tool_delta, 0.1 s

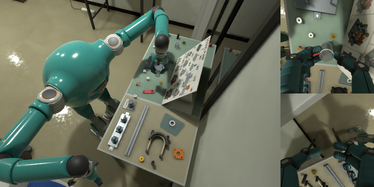R -211 847 79, 0 100 0, -67 0 75, 24, tips 0 -21 130, 12 20 131, -12 20 131. L 109 825 644, 1 100 -1, 96 -2 -29, 23, tips 0 20 145, 12 -20 146, -12 -19 146. Base. Camera 965, 0 86 51, 100 0 0

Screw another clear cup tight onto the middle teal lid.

R500500500500500500500t500501500i500499500m500500500 L443482500500499485485t500485495i500513495m500511496 B500500500
